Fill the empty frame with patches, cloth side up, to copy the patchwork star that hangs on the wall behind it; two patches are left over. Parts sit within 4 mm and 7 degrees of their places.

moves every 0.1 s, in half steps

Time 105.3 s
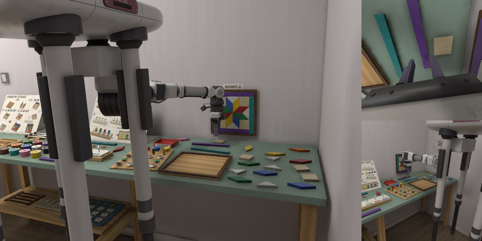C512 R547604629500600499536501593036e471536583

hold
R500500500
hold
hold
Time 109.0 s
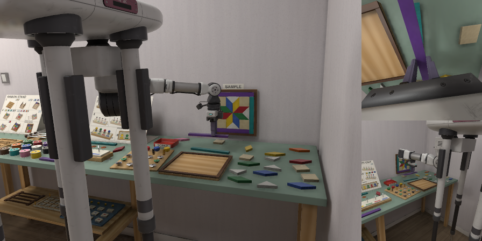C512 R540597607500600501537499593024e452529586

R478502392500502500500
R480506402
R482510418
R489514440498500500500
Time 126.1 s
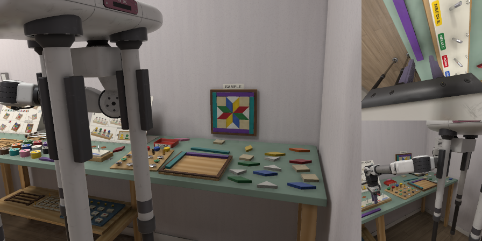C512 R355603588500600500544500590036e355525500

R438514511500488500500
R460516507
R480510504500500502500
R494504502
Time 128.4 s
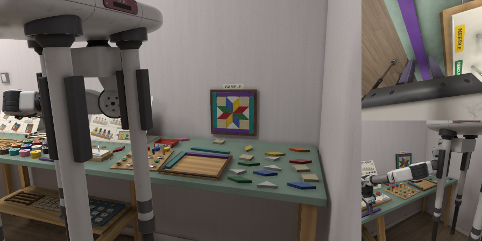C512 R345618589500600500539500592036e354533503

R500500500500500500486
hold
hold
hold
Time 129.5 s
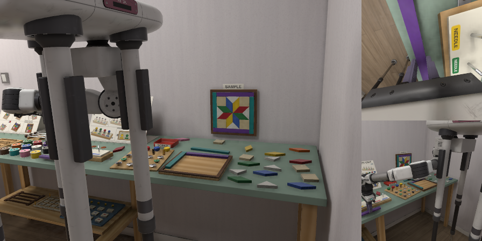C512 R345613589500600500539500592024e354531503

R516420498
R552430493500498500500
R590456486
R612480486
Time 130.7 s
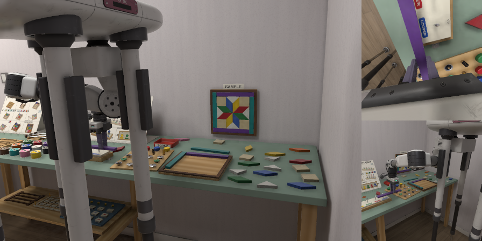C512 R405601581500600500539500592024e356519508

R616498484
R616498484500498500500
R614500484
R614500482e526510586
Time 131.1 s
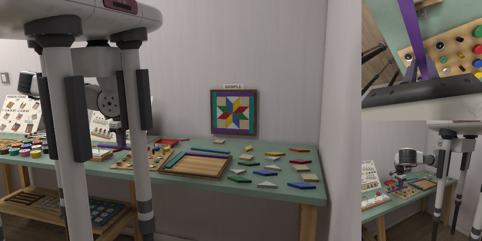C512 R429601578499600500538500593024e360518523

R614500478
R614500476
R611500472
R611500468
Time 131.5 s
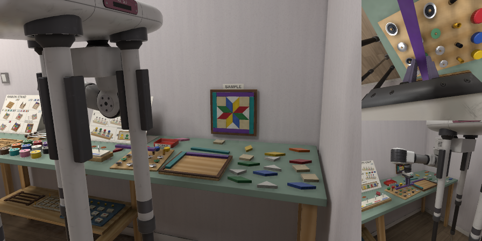C512 R453601573500600500538500593024e368520542

R609498464
R607498458
R605500452e588516592
R601500446e596518586
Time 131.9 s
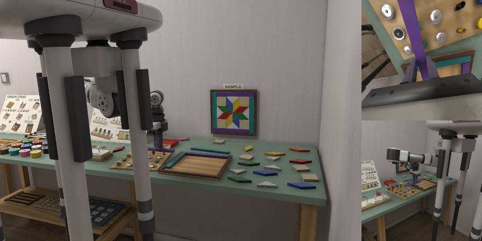C512 R475600564500600500538500593024e384522562

R597500440e606516580
R591500432500498500500e613514572
R587500424
R583500420
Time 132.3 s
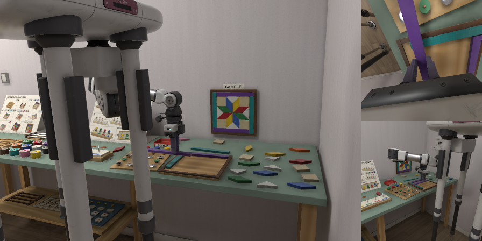C512 R492601551500600500537500593024e407524578

R581500420
R575504427
R563508437
R545514453
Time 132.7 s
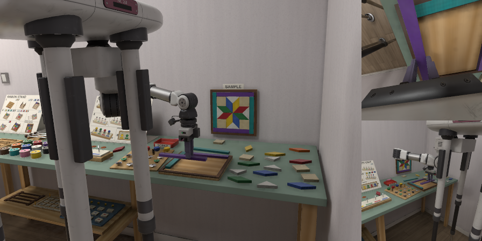C512 R508602535500600500537500593024e433527585

R529516469
R516510486
hold
R500500500
hold
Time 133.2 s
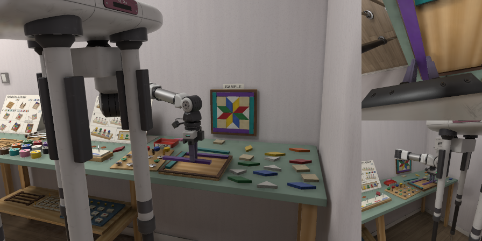C512 R511604532500600500537500593024e440529586

R500502500
R500516500
R500532498
R500540498
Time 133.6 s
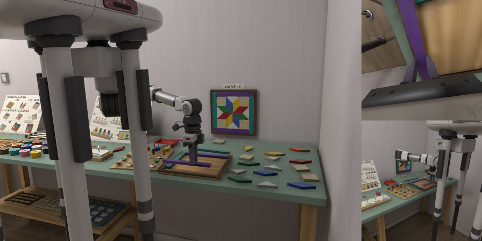C512 R511608532500600500537500593024e441530586

R500538496
R500530496
R500520498
R500510502
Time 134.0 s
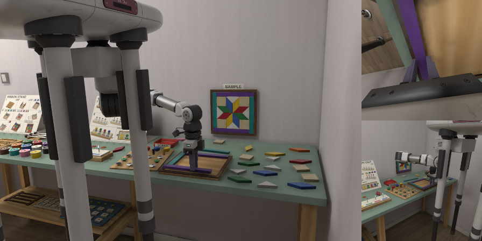C512 R511613532500600500537500593024e443534586

R500508504
R496510502
R494514498500500500510
R494510498500500500506
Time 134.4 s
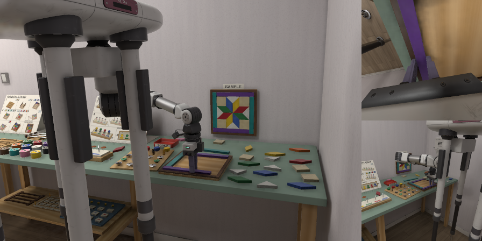C512 R510616532500600500537500593024e442535586

hold
hold
hold
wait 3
R500486500
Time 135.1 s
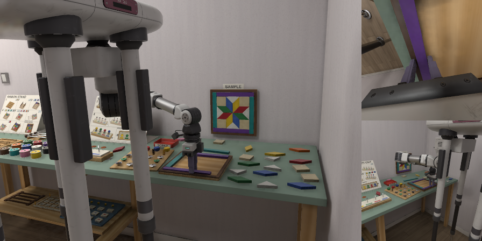C512 R510616532500600500537500593030e442535586

R502468498500500500520
R518450492500498500500
R540442481500496500500e546480499
R567454469500494500500e582494496
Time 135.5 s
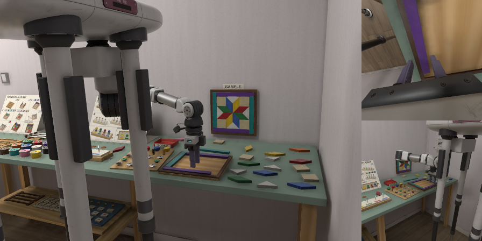C512 R514607530500600500536500593050e445531586

R589476456500492502500
R601492450500492502500
R605496448500494500500
R603500448500494498500
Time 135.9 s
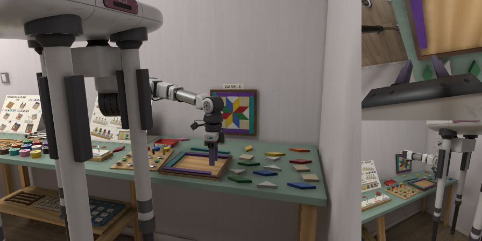C512 R534603521499600500531500595050e470532583

R601502448500494500500
R603502450500494500500
R603502450500494500500
R603506450500494498500
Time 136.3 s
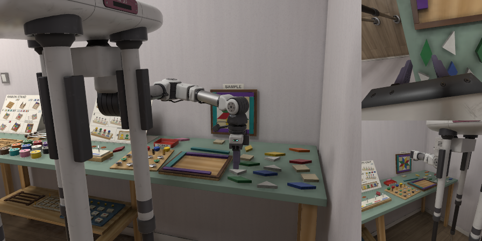C512 R555603510499600500527500596050e492534573

R599510452500494498500
R585516458
R567524467500496498500
R544530479
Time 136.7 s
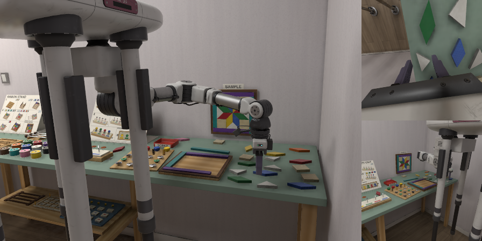C512 R572606501499600500523500597050e507536562

R526530490
R510520498
hold
R500500500
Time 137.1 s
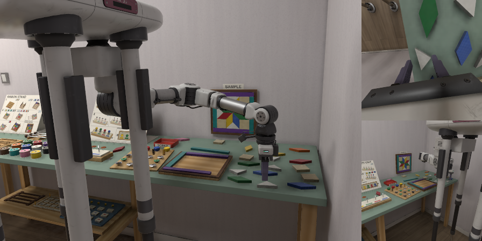C512 R576611500500600500523500597050e509539559

hold
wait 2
E492500
E469500
E435500
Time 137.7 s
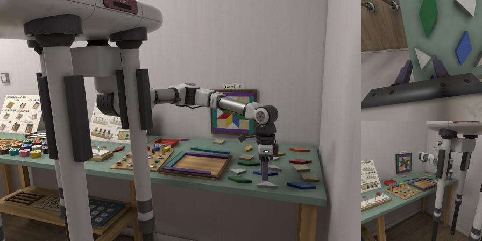C512 R576610500500600500523500597050e509539559

E402500
E380500
E376500
E391500
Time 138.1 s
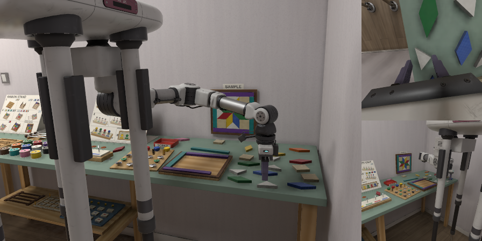C512 R576610500500600500523500597050e509539559

E423500
hold
hold
hold
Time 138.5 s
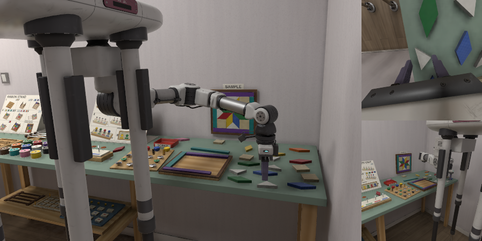C512 R576610500500600500523500597050e509539559

hold
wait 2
R501502501
R506508503
R513518505
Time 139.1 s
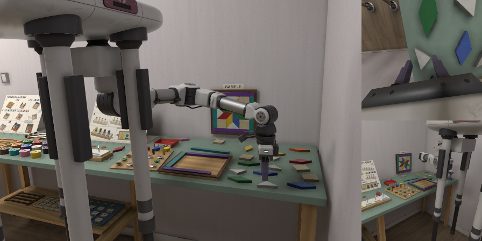C512 R576611500500600500523500597050e509539559

R514522503
R513524505
R506524503
R501522501
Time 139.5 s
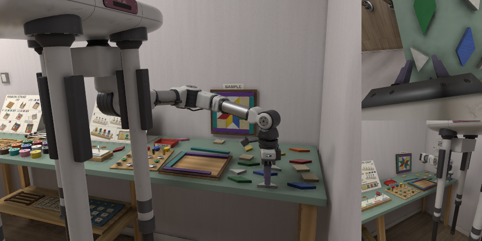C512 R579616501500600500523500597050e510541558

R499514499
hold
hold
R500500500500500500486
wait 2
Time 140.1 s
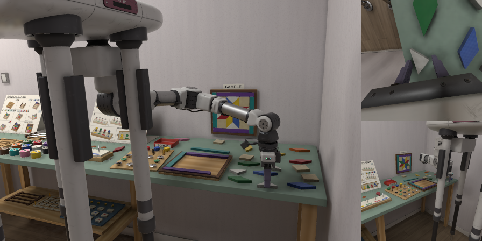C512 R579618501500600500523500597050e510542558

hold
hold
hold
R500500500500500500495
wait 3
R500486500
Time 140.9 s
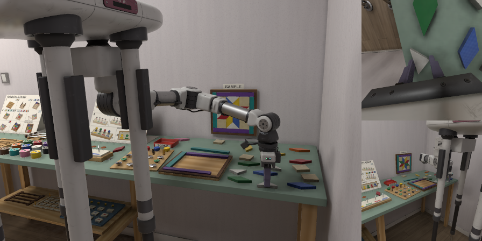C512 R578618501500600500523500597037e510542558

R500470500e499494501
R493444507500502500500e491480511
R480430513500504500500
R451440532500506500500
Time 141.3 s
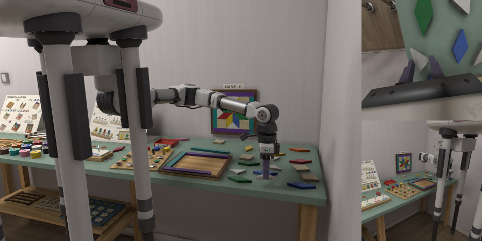C512 R577608502501600500524500597037e508538560

R423462547501506501500
R408484556500506500500
R403494558500506500500
R403498558499506501500
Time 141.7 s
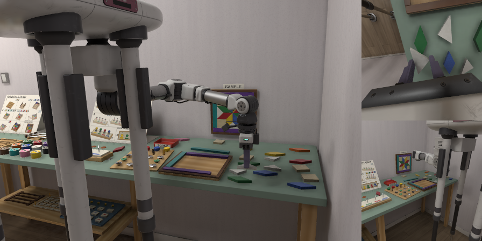C512 R559603512501600500529499596037e493534573

R403500558
R403500558500504503500
R403500558501506501500
R403500558500506500500
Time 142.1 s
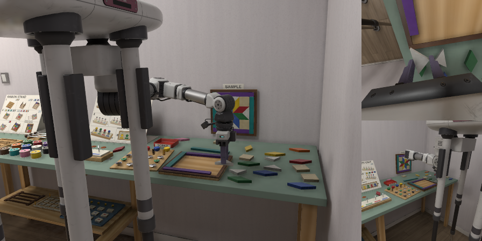C512 R540603524500600500532500595037e472532582

R405500556500506500500e382498526
R405502556500506500500
R408506554499506501500
R419512548
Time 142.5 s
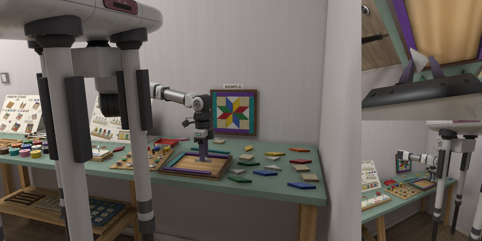C512 R522603534501600500536500593037e446531586

R435518539501502501500
R457524527501502501500
R475526515
R491518505
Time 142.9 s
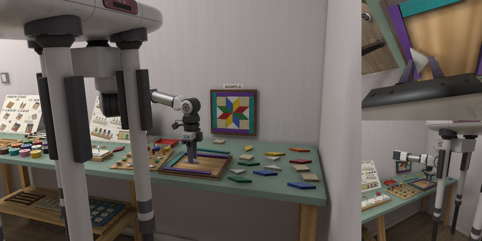C512 R510608541500600500537500593037e433531586

R499506501
hold
hold
R500512500
R500524500
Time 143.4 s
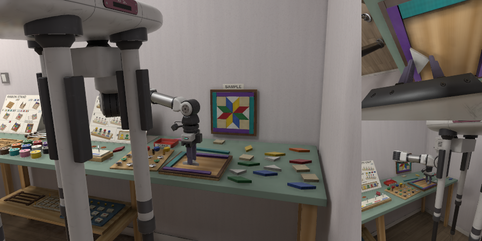C512 R509609542500600500537500593037e433532586

R500526500
R500518500
R499514496
R499512496500498500510
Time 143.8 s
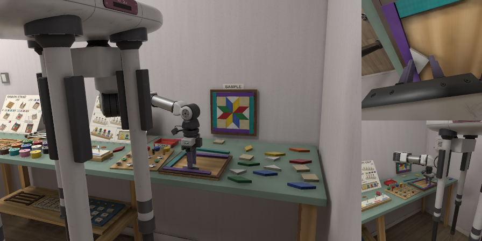C512 R509614542500600500537500593037e434534586

R499508496500498500506
hold
hold
hold
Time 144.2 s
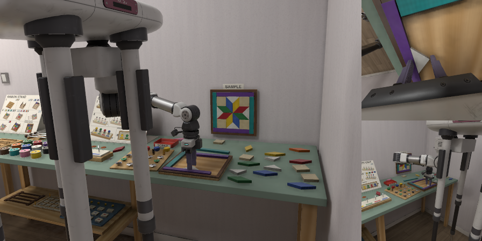C512 R509615541500600500536500593043e434535586

hold
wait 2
R500486500
R503472500500500500507
R523456498500496500500
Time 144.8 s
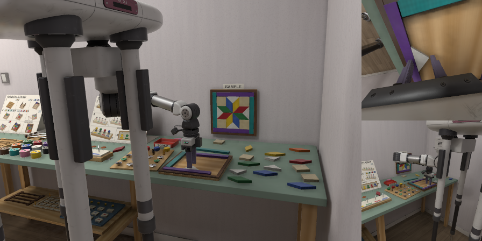C512 R509612541500600500536500593043e434534586

R550452492500494500500
R578464487500492500500
R597484481500490500500
R607496479500490500500
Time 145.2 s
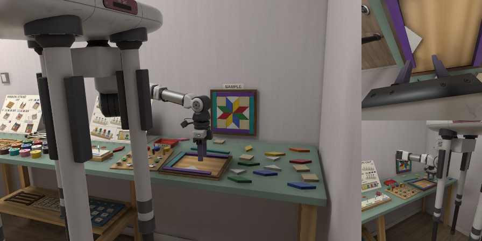C512 R523605538500600500531500595050e449531586

R610500480500490500500
R610504480500490500500e608518481
R604508479500490500500
R590516482
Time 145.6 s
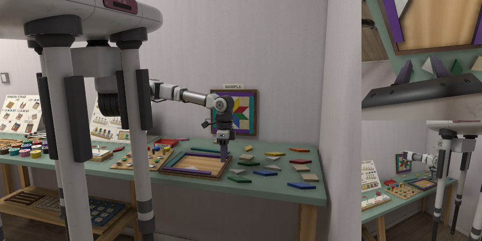C512 R546605534499600500524501597050e471534582

R573520487501496499500
R547526492
R527526497
R510518499
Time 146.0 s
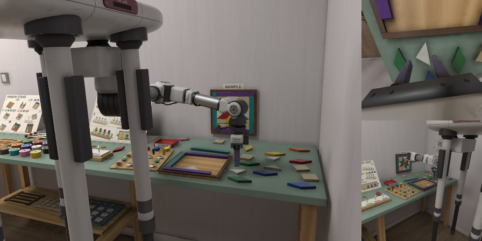C512 R557610532499600500522500597050e481537579

hold
R500500500
R500500500
R500502500
R497518500
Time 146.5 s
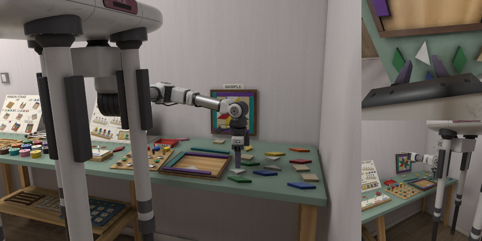C512 R557611532500600500523500597050e482538578

R497532500500498500500
R497536500
R500528500
R500516500
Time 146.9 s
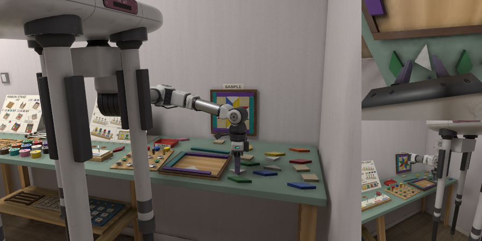C512 R557617532500600500522500598050e482541578

hold
hold
R500500500500500500485
hold
hold
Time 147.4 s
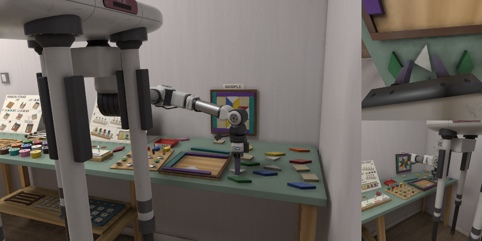C512 R557618532500600500522500598047e482541578

hold
R500500500500500500495
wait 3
R500488500
R499472501
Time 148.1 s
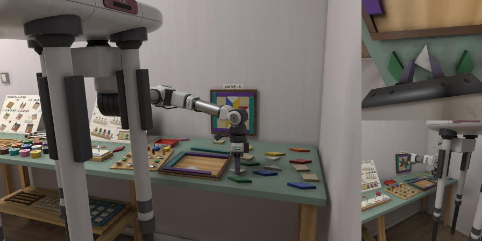C512 R557617532500600500522500598037e482541578

R496446507500502500500
R488432517500506500500
R469442543500508500500
R450464566500508500500
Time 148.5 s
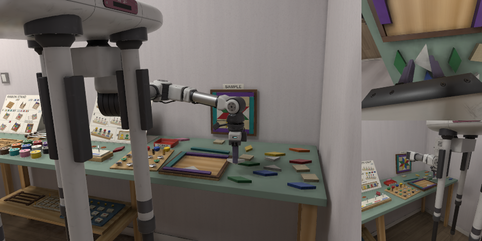C512 R554606536500600501525499597037e477534581

R438482580499508501500
R436492584500510500500e404498524
R435498586500510500500
R434502584500508500500
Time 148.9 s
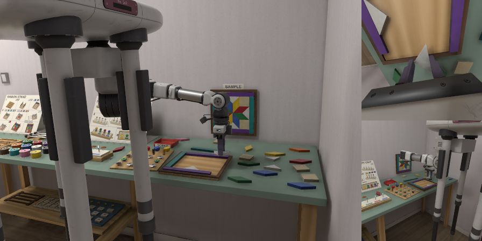C512 R541603553500600500531500595037e457533586

R436502584500508500500
R438504580500508500500
R445508573500506500500
R453512561500504500500
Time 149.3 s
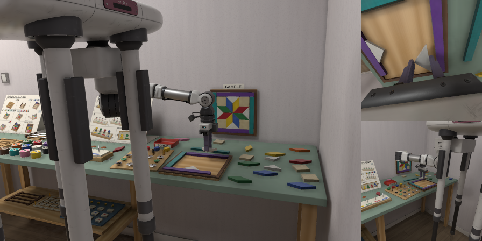C512 R528604569501600500536500593037e440532586

R469516543
R482518525
R491514511
hold
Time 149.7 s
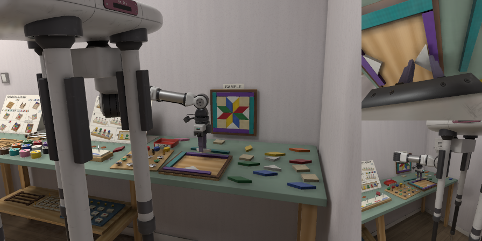C512 R523607576500600500537500593037e435533586

R500500500
hold
hold
hold
R500508500
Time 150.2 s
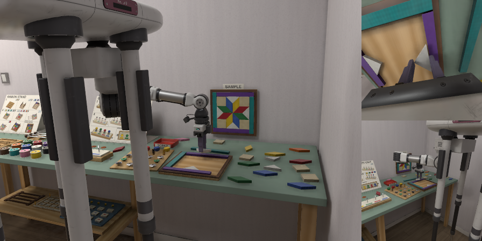C512 R523608576500600500537500593037e435533586

R500516500
R500520500
R499520501
R499518501
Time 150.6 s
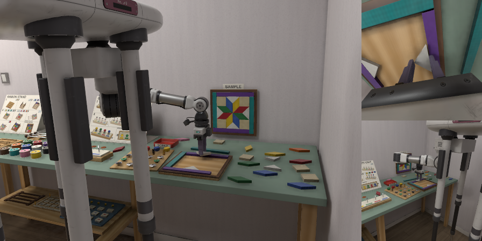C512 R523612576500600500537500593037e435535586

R500516500
R501514501
R503512503500500500510
R501506504500500500506
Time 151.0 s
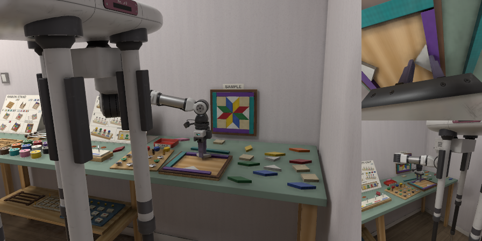C512 R523614576500600500537500593037e435537586

hold
R500500500
hold
hold
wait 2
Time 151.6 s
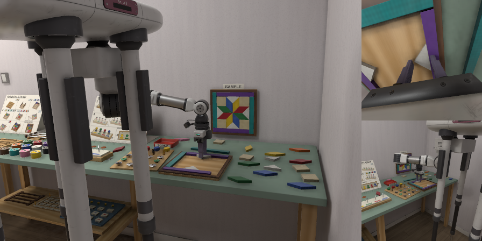C512 R523614577500600500537500593043e435537586

R500488500
R501474501500502500493
R505452509500504500500
R513440523500506500500
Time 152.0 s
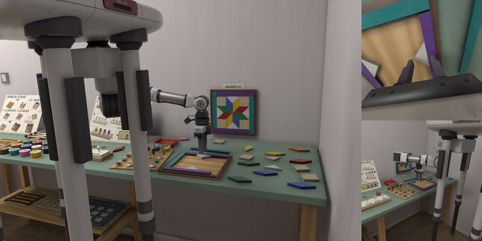C512 R524607578500600500539500592036e435534586

R531452548500508500500
R550474571499510501500
R558492583499510501500
R558500585500510500500
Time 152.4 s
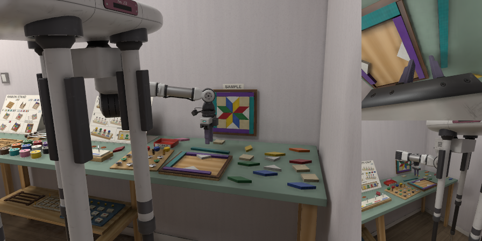C512 R534602592500600499545501590036e443532586

R551506578503508500500
R545510565503506500500
R531516545
R519518529
